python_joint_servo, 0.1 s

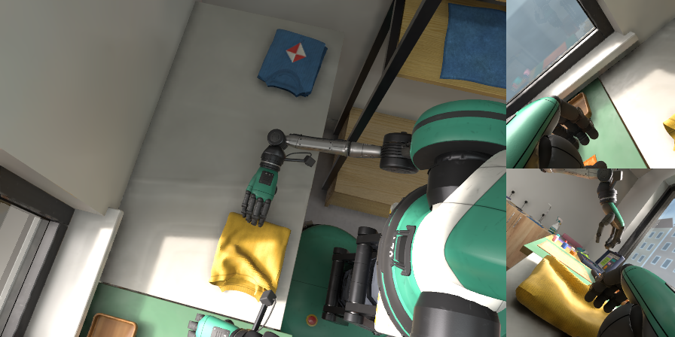R joints 2 14 -3 75 92 -83 -102, 358 -91 42, 4 64 -76, 6 76 65, 45, tips 15 17 124, 21 77 125, 4 77 125, -12 78 122, -28 79 109. L joints -12 29 -9 130 9 -68 26, 405 215 160, 13 -1 -99, -99 1 -13, 28, tips 15 -25 124, 21 -68 126, 4 -68 125, -12 -69 122, -27 -70 110. Torso joints 447. Base. Camera 319 168 1199, 8 -32 -94, -97 -24 0
right.servo_j([0.028, 0.237, -0.058, 1.309, 1.614, -1.456, -1.783])
right.gripper.move(0.045)
right.move_thumb(0.015, 0.017, 0.124)
right.move_index(0.021, 0.077, 0.125)
right.move_middle(0.004, 0.077, 0.125)
right.move_ring(-0.012, 0.078, 0.122)
right.move_little(-0.028, 0.079, 0.109)
left.servo_j([-0.218, 0.515, -0.149, 2.271, 0.163, -1.193, 0.452])
left.gripper.move(0.028)
left.move_thumb(0.015, -0.025, 0.124)
left.move_index(0.021, -0.068, 0.126)
left.move_middle(0.004, -0.068, 0.125)
left.move_ring(-0.012, -0.069, 0.122)
left.move_little(-0.027, -0.070, 0.110)
torso.move(0.447)
base.move(0.000, 0.000, 0.000)

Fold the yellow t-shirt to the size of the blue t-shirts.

left.servo_j([-0.213, 0.514, -0.153, 2.272, 0.159, -1.200, 0.451])
left.move_thumb(0.015, -0.026, 0.125)
left.move_middle(0.004, -0.069, 0.126)
left.move_little(-0.027, -0.071, 0.110)
